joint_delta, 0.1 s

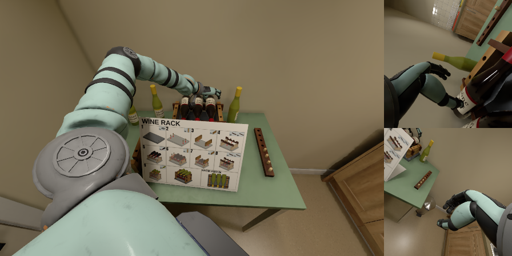R joints 47 104 -26 140 110 -70 59, 344 -256 352, 0 0 -100, 92 38 0, 26, tips 12 20 105, 20 59 105, 6 59 105. L joints 84 72 -117 74 55 14 19, 616 410 179, 48 13 -86, -70 65 -30, 62, tips 13 -2 105, 20 -77 106, 5 -77 105. Torso joints 368. Base. Head 42 46. Camera 65 54 639, 50 46 -73, 67 -75 -2

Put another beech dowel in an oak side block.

R500501500501500501500501t500499500m500501500 L534533538554619390614501t500500500i500499500m500499500 B500500500 E500500
